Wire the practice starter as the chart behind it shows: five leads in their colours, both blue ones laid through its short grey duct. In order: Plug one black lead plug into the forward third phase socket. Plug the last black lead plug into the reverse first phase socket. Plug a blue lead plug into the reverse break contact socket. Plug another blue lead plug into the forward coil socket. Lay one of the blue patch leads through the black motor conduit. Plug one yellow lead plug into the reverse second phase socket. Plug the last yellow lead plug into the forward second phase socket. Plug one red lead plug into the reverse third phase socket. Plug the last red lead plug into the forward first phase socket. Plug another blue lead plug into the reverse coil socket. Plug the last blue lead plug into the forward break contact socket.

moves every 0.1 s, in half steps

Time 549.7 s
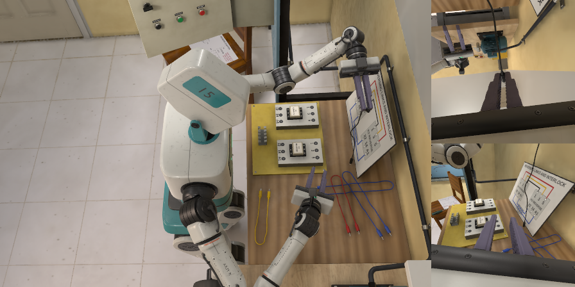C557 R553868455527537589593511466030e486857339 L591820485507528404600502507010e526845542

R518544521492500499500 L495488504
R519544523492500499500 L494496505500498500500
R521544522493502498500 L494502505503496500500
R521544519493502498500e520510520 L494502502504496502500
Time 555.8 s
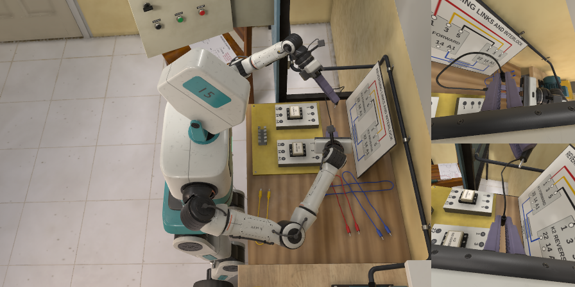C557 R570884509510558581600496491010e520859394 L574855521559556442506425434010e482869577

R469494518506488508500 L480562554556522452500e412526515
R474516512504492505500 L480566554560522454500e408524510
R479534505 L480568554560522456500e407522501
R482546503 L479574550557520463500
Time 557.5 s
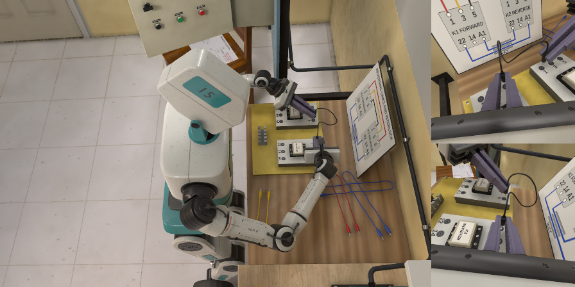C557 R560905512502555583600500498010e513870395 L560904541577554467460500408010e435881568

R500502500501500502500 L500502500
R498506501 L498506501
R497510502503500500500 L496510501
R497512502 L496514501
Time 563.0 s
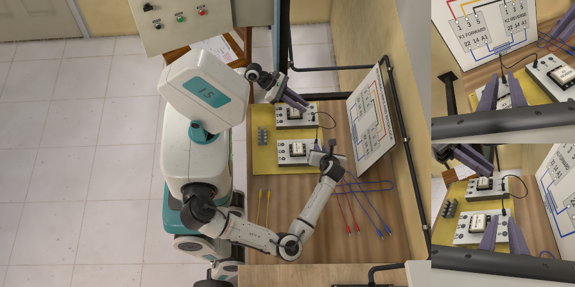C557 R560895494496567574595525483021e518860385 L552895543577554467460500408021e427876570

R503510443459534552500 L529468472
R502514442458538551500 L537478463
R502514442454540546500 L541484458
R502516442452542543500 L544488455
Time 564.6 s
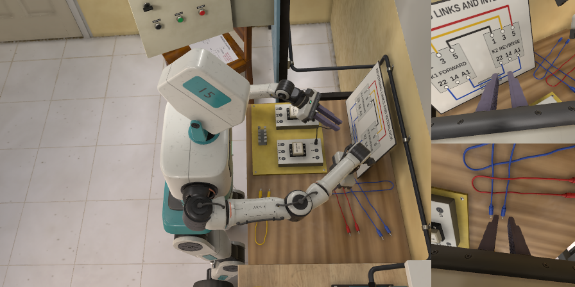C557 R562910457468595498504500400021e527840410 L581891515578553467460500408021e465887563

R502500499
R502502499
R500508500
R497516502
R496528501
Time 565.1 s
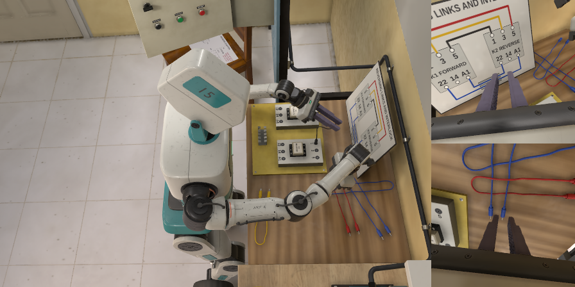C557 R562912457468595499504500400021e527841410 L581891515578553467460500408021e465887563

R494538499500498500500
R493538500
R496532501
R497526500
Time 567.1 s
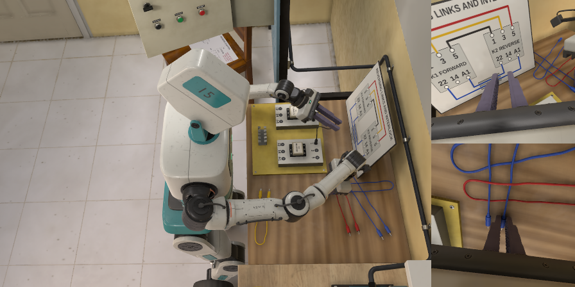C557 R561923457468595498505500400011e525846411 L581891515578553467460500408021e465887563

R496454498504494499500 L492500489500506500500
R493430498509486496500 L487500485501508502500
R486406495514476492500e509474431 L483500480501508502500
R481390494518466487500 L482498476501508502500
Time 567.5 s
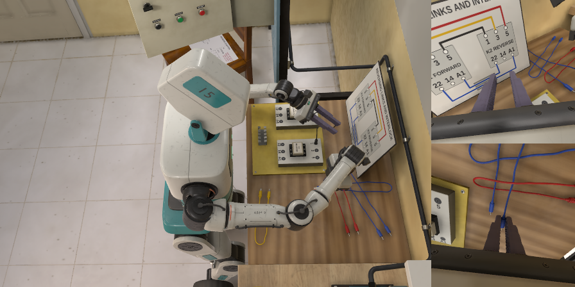C557 R559908457472596501516506401011e527841400 L578891512576554463456500410030e465887564

R479382491521460485500 L481498477501510502500
R477378492523456483500 L482498479501510502500
R479376495521452482500e499434444 L483502477501510502500
R482378496520450480500 L483500477501510502500
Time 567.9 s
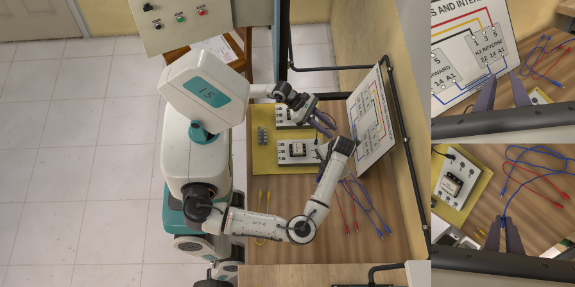C557 R554882455484598510549516414011e527830385 L574891507572555458449501414030e465886565

R483378497519452479500e493436460 L482500479501510502500e501498502
R487380499518452477500e488426464 L481502477500510500500
R494380499514452475500 L481504477500510500500
R500382500513452473500 L482502479501510502500
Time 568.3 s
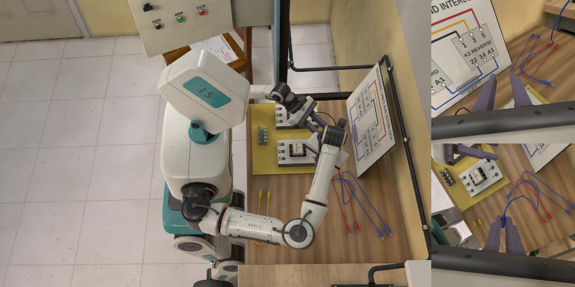C557 R552855454497598519579514441011e525815377 L570891502568556453443501418030e464886566

R509384499511452475500e485440486 L483502477501510502500
R518388497510454473500e483434490 L483504477501512502500
R523396498508454470500 L481504477498512501500
R526406498506454468500 L482504479498510501500
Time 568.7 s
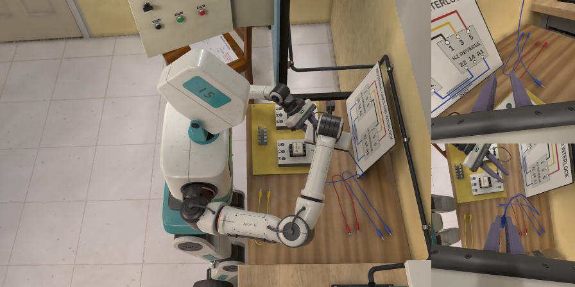C557 R555830454510596528596498474011e522802375 L566892497564557448436501423030e464885566

R527420500505454466500 L482506479500510500500
R530430500504456465500 L482506479500510500500
R530434503501456464500 L482506479501510502500
R529434506498456464500 L482506479501510502500
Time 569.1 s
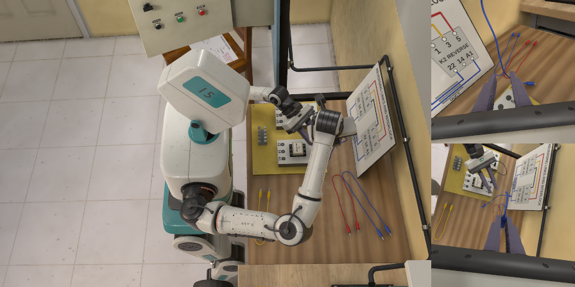C557 R561813454523590537596473508011e520797375 L562893492559557443430501428030e464885567

R526432508497458462500 L482506479500510500500
R523430508496458461500 L482506479500510500500
R523430508494460462500 L482508479500510500500
R521430509493462460500 L483508477500510500500
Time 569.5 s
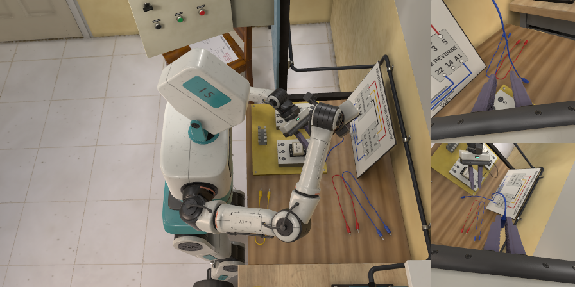C557 R567798456535583543577448537011e519792376 L558894487555557439425501434030e464885567

R515438504492462459500 L482510479500510500500
R509450496489462458500 L483508480498508501500
R503462488489464458500 L483508480498508501500
R499472486488466457500 L482510479500510500500
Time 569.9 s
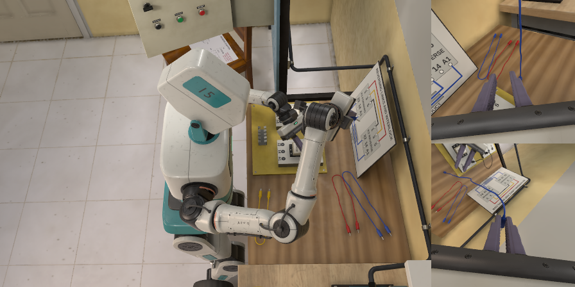C557 R569786455547573550543432559011e517791373 L554896482550557435421500439030e463885566

R493476483485468456500 L482512479500510500500
R489478481484468457500 L483510480500510500500
R487478482482470459500 L483510480500510500500
R484478482481472457500 L483510480500510500500
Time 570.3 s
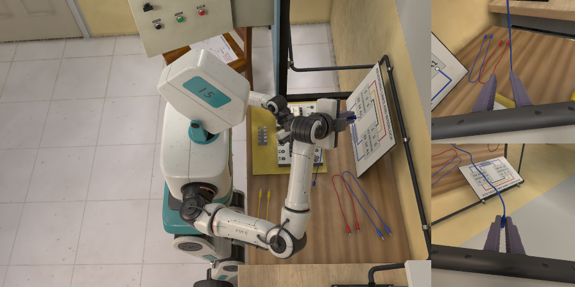C557 R567781451557562554504432573011e515794365 L551899478545557432416500445030e463885566

R480478483480474455500 L483512480498508501500
R477478482480474455500 L483512480497508500500
R475480483479476454500 L483512480499510498500
R474480482476478453500 L483512480500510500500
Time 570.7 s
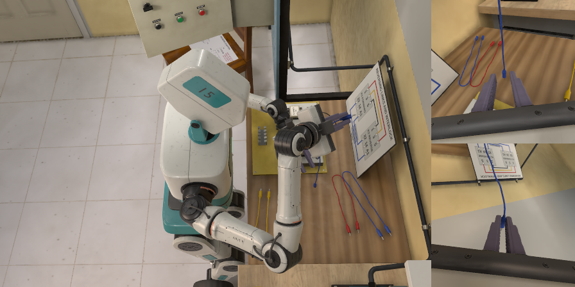C557 R562776447566548558467450580011e511798357 L547901473541556428413500451030e463886565

R471484481474482454500 L483512480500508500500
R469484481477484455500 L484512482500508500500
R468490484475484456500 L484512482499508498500
R471498484476486460500 L483512480497508500500
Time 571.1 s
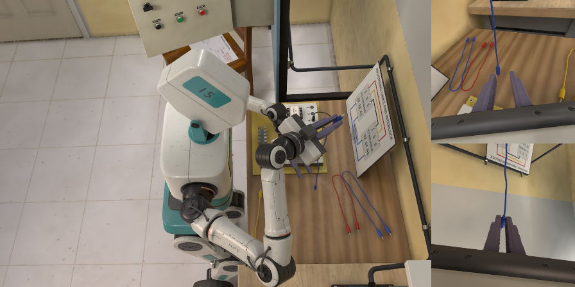C557 R555773443573534559443481580011e506802349 L543904469536556425410500457030e462887565

R477508489483490470500 L484514482498510501500
R484514492489494478500 L484514482500510500500
R492520496493498490500 L484514482499508498500
R497522500498498497500 L484514482499508498500
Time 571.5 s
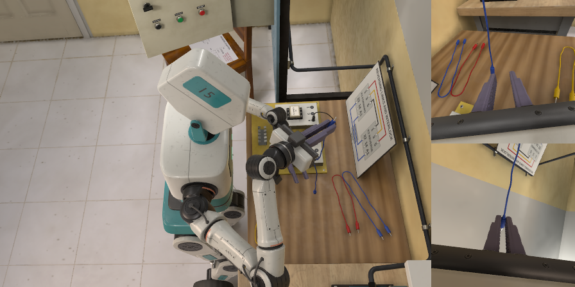C557 R551775441575527560438499578011e502806344 L540907465531555422407500463030e462887564

R500518500 L485514483500508500500
R502512499500500500500 L488510487500506500500
R500508500 L491508491498504501500
R500506500 L494506495
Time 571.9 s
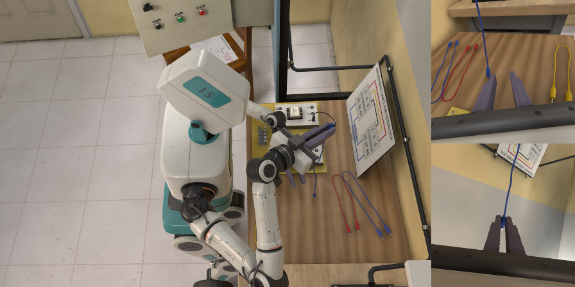C557 R551778441575527560437500578011e501808342 L537909462527555421405500467030e462888563

L498502497500502500500
hold
hold
hold
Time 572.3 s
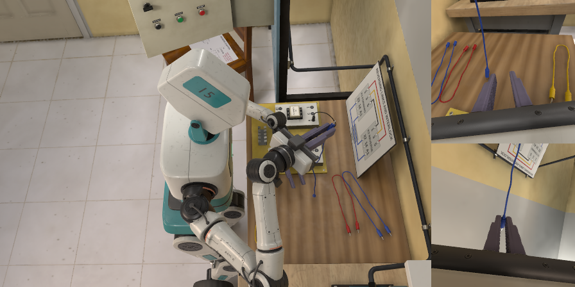C557 R552779441575527560437500578011e501809342 L537910461527555420405500468030e463888562

L510502500509498496500
L520504500519498491500
L534508500532498486500
L546514499541496482500
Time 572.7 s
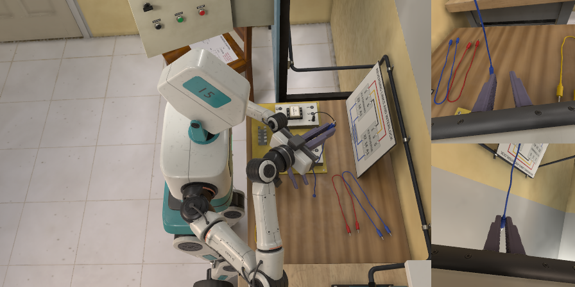C557 R551779441575527560437500578011e501808342 L541911461531564429406510468030e468889559

L545512494535496484500
L535512490525496490500
L523516483
L513516478503500498500
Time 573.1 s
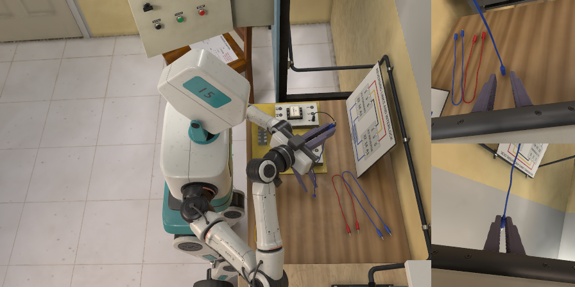C557 R552779441575527560437500578011e501808342 L549914459538573443408524469030e478891551

L509516479e501510474
L510516480
L508512487
L504506492
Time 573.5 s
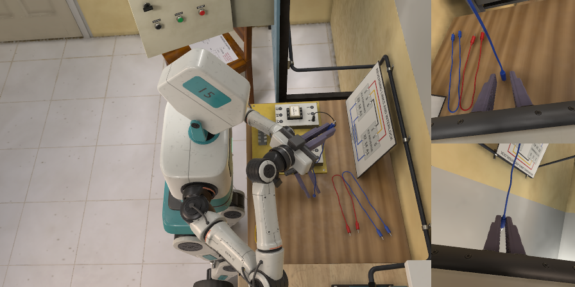C557 R552779441575527560437500578011e501808342 L551917455538573444408525469030e478892547

L501502494
hold
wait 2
L500500500500500500470
hold
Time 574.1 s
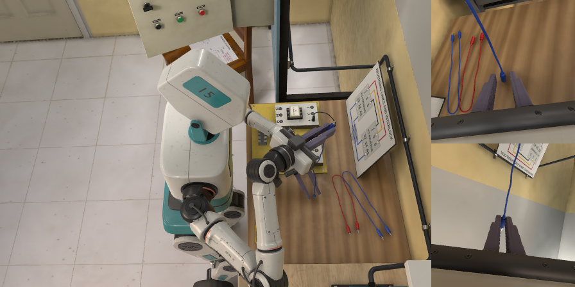C557 R552779441575527560437500578011e501809342 L551918454539573444408525469030e479892546

hold
hold
hold
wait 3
L501490502498498501500
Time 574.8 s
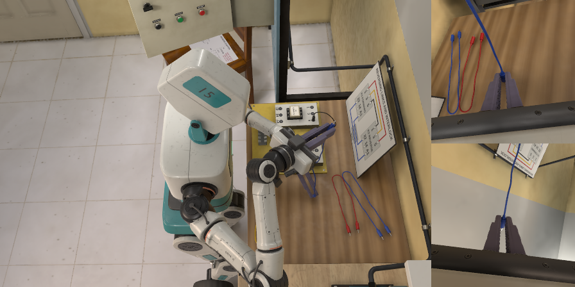C557 R552779441575527560437500578011e501808342 L551918454539573444408525469011e479892546

L501474504494498502500
L500452510483494507500
L500432520472490513500
L501418532463484517500
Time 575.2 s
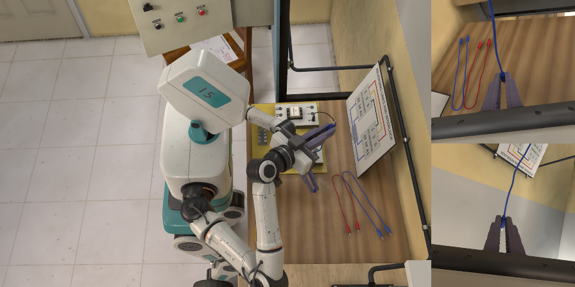C557 R552779441575527560437500578011e501809342 L551908457538568437409515462011e478891549

L501410542459480522500
L503412552470476527500
L503424562487474529500
R500500500 L504440566510472527500
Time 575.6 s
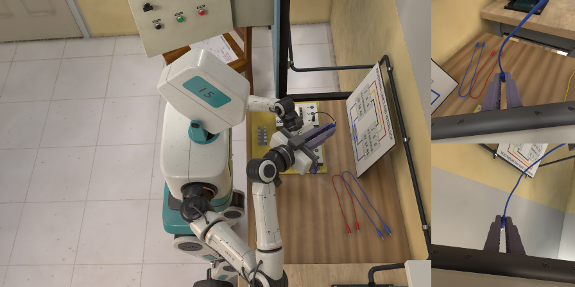C557 R552779441575527560437500578011e501809342 L552889468538560430417489446011e477889556

L503458569530472525500e583464501
L503474565543474521500e598450498
L503486555546478516500e596432509
L502494540537484510500e573438511
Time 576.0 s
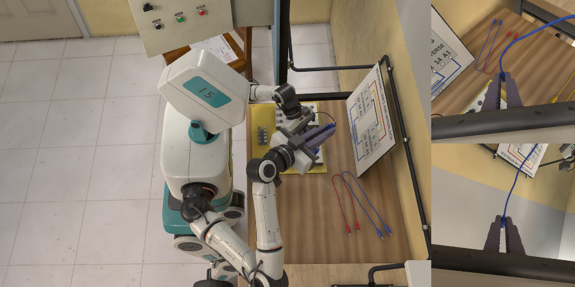C557 R551779441575527560437500578011e501808342 L552882482538582457431494428011e496878557

L502498526522490506500e542462507
L502500513510496503500
hold
hold
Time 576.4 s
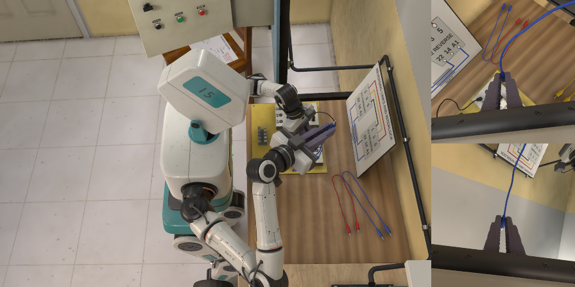C557 R552779441575527560437500578011e501808342 L552882485537587467434500424011e501873558

hold
hold
B499500500
B493500502
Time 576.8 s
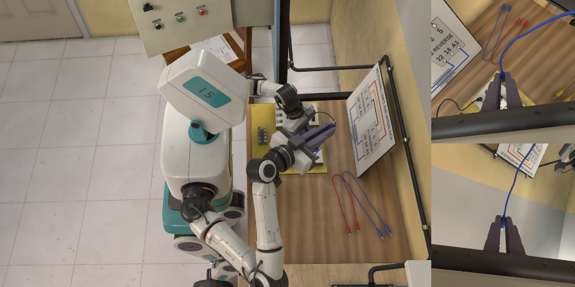C557 R551779441575527560437500578011e501808342 L552882485538587467434500425011e501873558

B483500505
B471500509
L496496501 B460500512
B451499515
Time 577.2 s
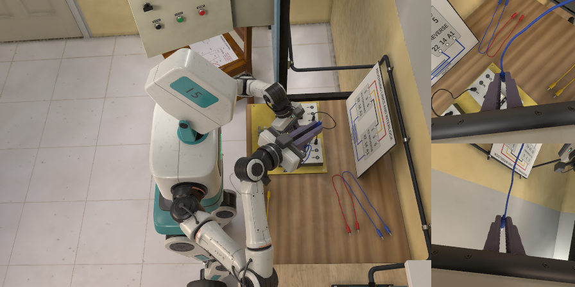C557 R540779444573527562435500576011e492809344 L540882488538587468436499423011e487873560

B444499517
B440499519
B437499520
B436499520
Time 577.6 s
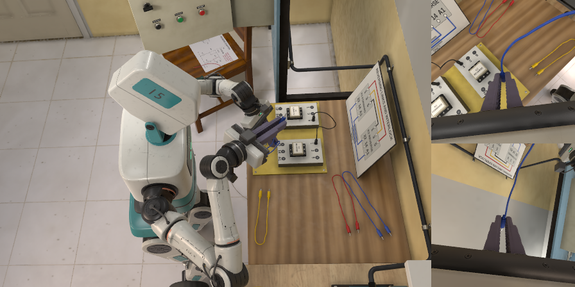C557 R515779450570527566431500573011e473808347 L512881494540586470441500419011e455873562

B437499519
R500500500 B441499518
B447499517
B455499515
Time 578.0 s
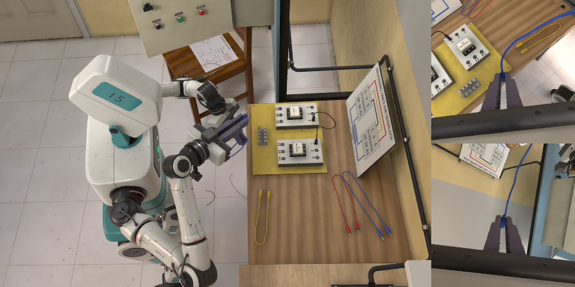C557 R488779454566527570427500569011e453808349 L483881498542586472445500416011e422873563

B464499511
B474500508
B486500505
hold
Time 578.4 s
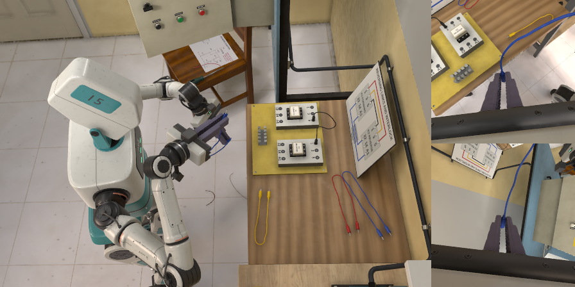C557 R476779455564526572425500567011e443808350 L469881499543586474448500415011e407873563

hold
hold
hold
hold
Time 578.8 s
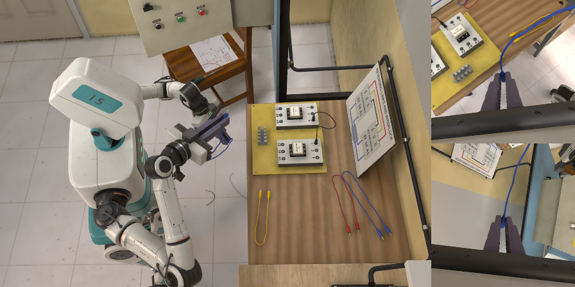C557 R477779456564527572425500566011e444808350 L470881499543587474448500415011e408873563

hold
hold
hold
hold
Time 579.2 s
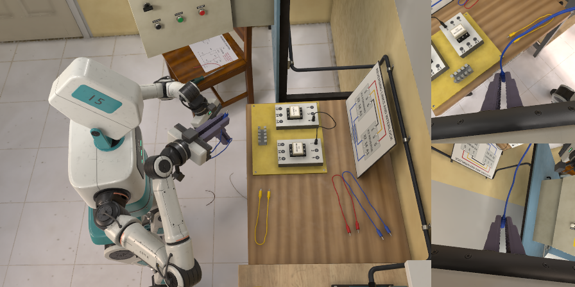C557 R477779455564527572425500567011e444808350 L470881499543587474448500415011e408873563

hold
hold
R503510500503504508500 L503498510504502499500
R507522502506508518500 L508496524509504499500e503474525
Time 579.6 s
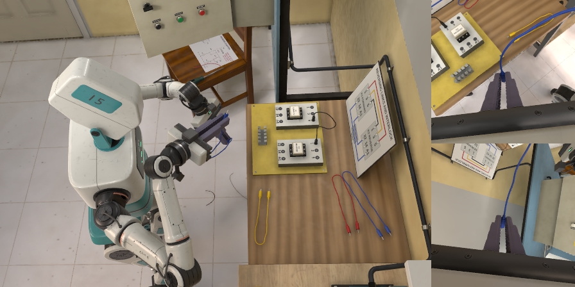C557 R477780455564527571426498567011e444808350 L470881500543587474447501415011e408872563

R512544503511516532500 L516492545514508499500e503450548
R518564504517524544500 L524488567522514499500e499430560
R524582505522532553500 L530488582526518498500e493420562
R526596506523540562500 L534488594529518499500e490434547
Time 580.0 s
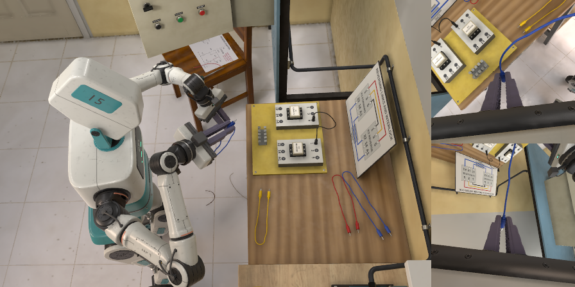C557 R481793456565540564444468577011e446810353 L475879514541590484439514422011e408858575

R526604506523544562500 L535490598532518499500
R525606504524548560500 L533492600532518499500
R525610504524552557500 L533496600533520501500
R525612504524554554500 L536498600534520502500
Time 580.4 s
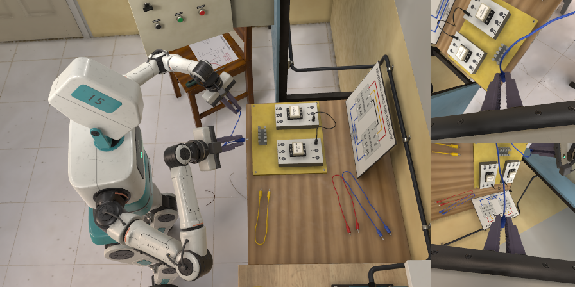C557 R487817458563560550496439579011e452813359 L482877536540592500429531437011e405849581

R525614504522558551500 L536504600532520504500
R524614502520560547500 L535506598534520505500
R522614503518560541500 L534508597532520506500
R521616502517562537500 L534510597532520506500
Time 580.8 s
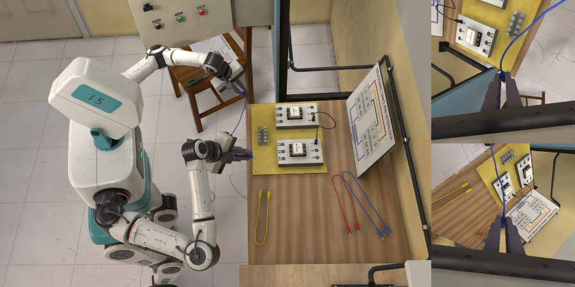C557 R492842459556576533551437558011e456822368 L490879558536592517419540458011e405844583

R520616503516562533500 L534514597531520509500
R520614503515562531500 L534518597531518509500
R520614503513562528500 L532520595530518510500
R517612503510560525500 L533524592528518512500
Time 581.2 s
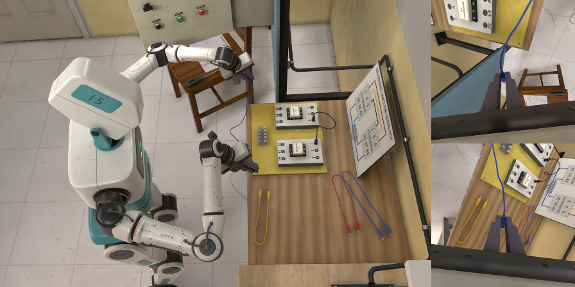C557 R497868459548586516584450518011e459833377 L497883580532589533411540480011e406842583

R514602502509554519500 L529522583525518511500
R513588501506548515500 L523520570524514510500
R508560501504534509500 L518514549518510507500
R506536501502520506500 L511510529510506503500
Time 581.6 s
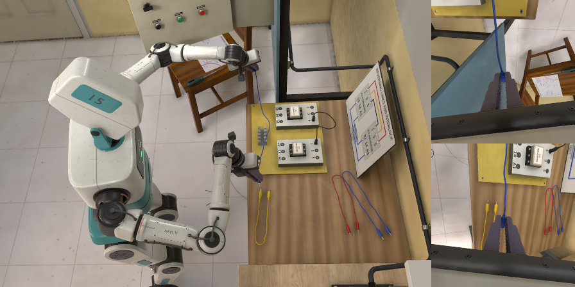C557 R499887460541591504590460485011e459842384 L502887596529585544406534496011e409841581

R503516500
L500500503
L500500500501500502500
hold
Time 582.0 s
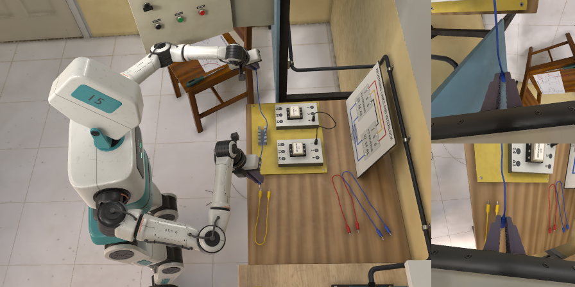C557 R500890460540592503590462481011e459843385 L502888597529584545406534498011e409841581

hold
hold
hold
hold
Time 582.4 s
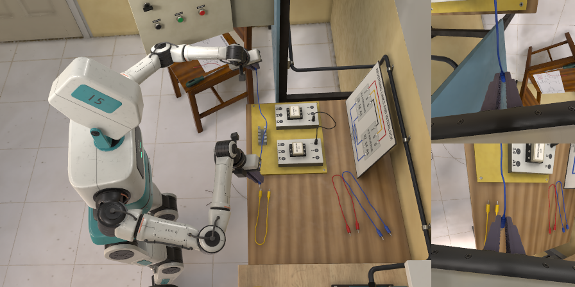C557 R500889460540592503590462481011e459843385 L502888597529584545406534498011e410841581

hold
hold
hold
hold
